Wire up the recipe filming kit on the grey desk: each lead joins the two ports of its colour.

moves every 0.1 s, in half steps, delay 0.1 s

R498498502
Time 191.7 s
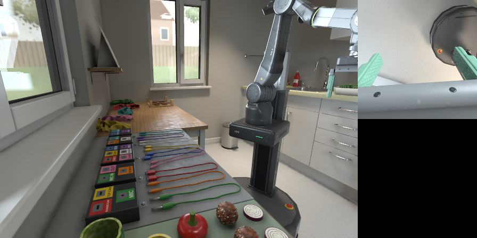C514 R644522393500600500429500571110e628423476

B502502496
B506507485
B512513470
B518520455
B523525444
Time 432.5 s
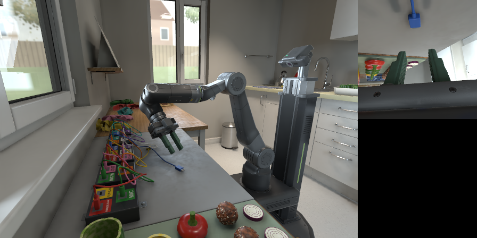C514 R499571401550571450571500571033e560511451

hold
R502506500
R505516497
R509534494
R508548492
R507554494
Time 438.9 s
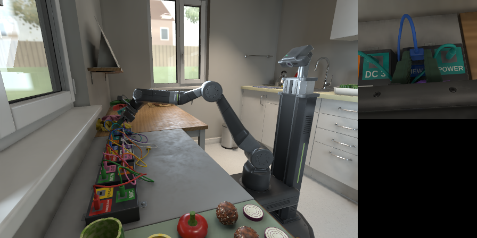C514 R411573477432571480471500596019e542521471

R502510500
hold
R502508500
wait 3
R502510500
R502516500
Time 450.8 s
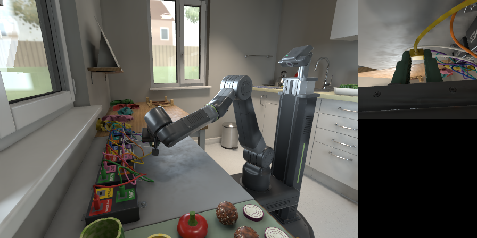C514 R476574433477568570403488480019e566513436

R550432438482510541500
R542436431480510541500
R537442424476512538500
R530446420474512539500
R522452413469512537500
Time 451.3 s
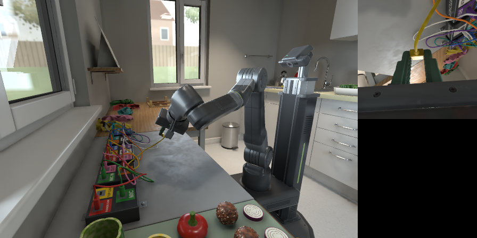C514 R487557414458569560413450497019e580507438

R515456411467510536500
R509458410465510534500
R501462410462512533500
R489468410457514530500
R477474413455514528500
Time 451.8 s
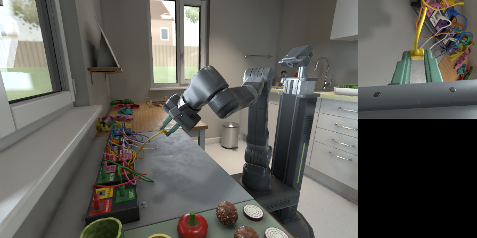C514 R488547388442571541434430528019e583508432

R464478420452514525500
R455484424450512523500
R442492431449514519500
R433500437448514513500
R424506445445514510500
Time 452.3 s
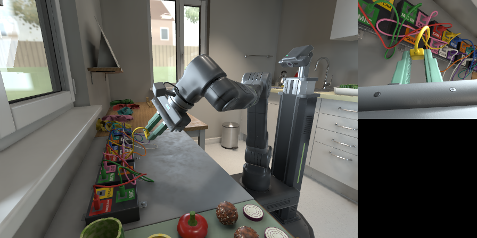C514 R475544368433573517453442566019e576514424

R422512452444516508500
R423524457446516504500
R426536459446516497500
R432552468447514493500
R441566474453514492500
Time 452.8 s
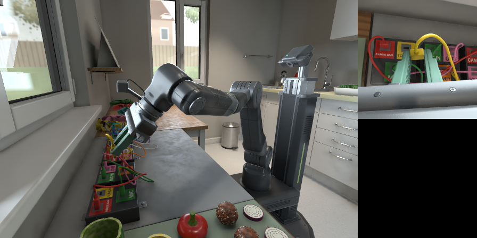C514 R455552355434574490466483592019e564521419

R460574486466510493500
R476574493481506496500
R490556500
R497536503
R499516504
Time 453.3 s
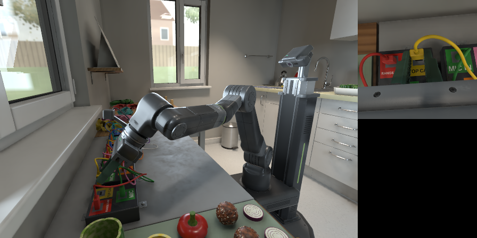C514 R449568352436574481471500596019e560524419

R501504504
hold
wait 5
R499498504
hold
R500498502
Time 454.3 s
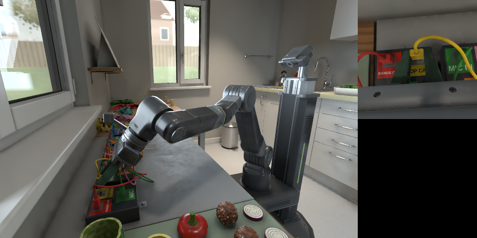C514 R448569353436574481471499596019e560524419

hold
R502500502
R502504502
R502506502
R502506500498500500500
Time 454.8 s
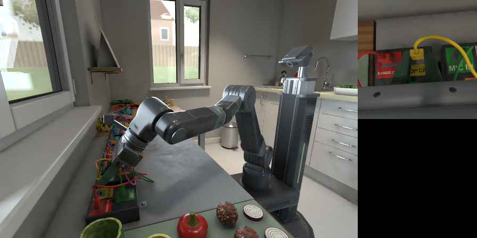C514 R449570352436574481471499596019e560524419

R500506500
R500506502
R500508502
R502508502
R502510502
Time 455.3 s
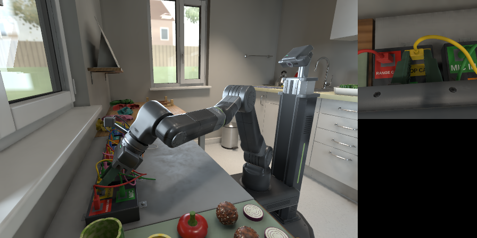C514 R448573352436574480471500596019e560524419

R502510502
R502512502
R502514502
R502518502
R502522502
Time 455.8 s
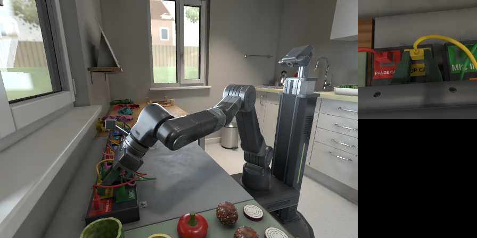C514 R448574352435573480471501596019e560523419

R502522502
R502524502
R502526502
R502522502
R502520502
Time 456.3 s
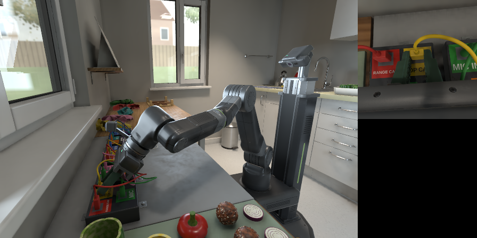C514 R448575352434573479471501596019e560523419

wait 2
R502510502502500498500
R502502502500500498511
R502500502
R502498502500500500500
hold
R502498502
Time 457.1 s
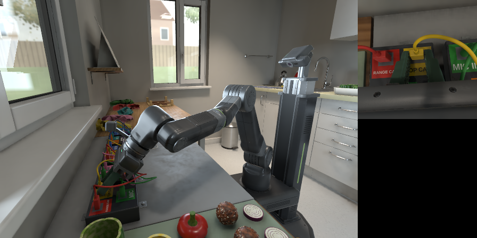C514 R448575352435573479471501596030e560523419

hold
R502498502
R509490502
R518480506
R531464512
R547448516
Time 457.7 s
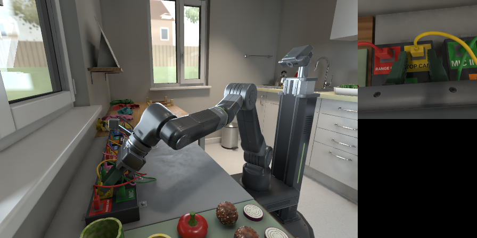C514 R452571353435573479471501596030e563520421

R566436522
R581430525
R590432529
R593438531500500500519
R595444531
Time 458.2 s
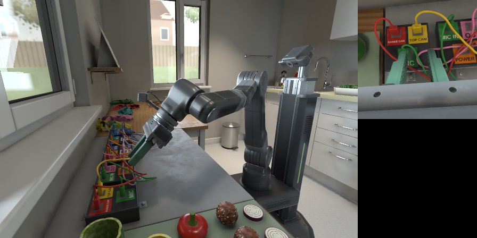C514 R473554360434572479471501596030e580508434

R594448529500500498540
R584454527502500498540
R566462522502500500540
R542470515500500500521
R522476507
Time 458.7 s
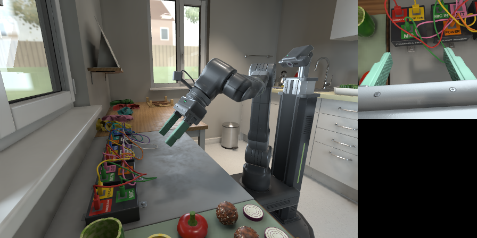C514 R493543366434572479470501596080e593502446

R509488502
hold
hold
hold
hold
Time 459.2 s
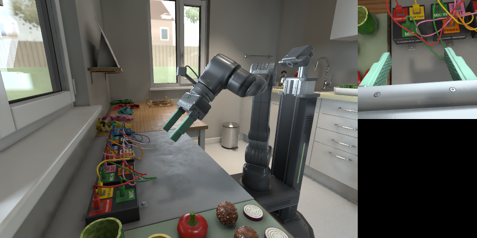C514 R494541366435573479471501596080e593502447

hold
hold
hold
hold
hold
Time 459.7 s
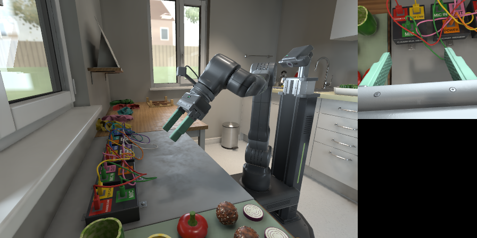C514 R494541366435573479471501596080e593502447

done
